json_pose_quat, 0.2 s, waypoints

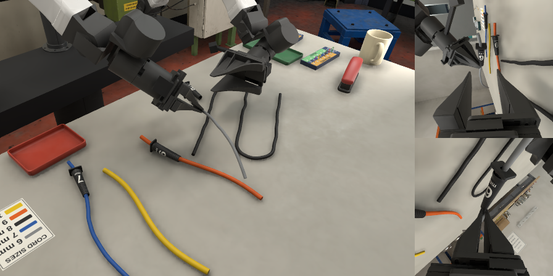R 567 -57 91, 71 45 -54, 12 68 72, 4. L 529 54 93, 6 -98 -19, -1 19 -98, 43. Camera 914 -521 497, -43 63 -64, 79 61 6
{"right": {"position": [0.567, -0.057, 0.091], "rotation": [0.335, 0.204, 0.853, 0.345], "gripper": 0.004}, "left": {"position": [0.529, 0.054, 0.093], "rotation": [0.022, -0.023, 0.770, -0.637], "gripper": 0.043}}

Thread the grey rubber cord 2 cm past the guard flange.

{"right": {"position": [0.567, -0.083, 0.089], "rotation": [0.320, 0.174, 0.882, 0.299], "gripper": 0.000}, "left": {"position": [0.519, 0.074, 0.091], "rotation": [0.069, -0.046, 0.794, -0.602]}}
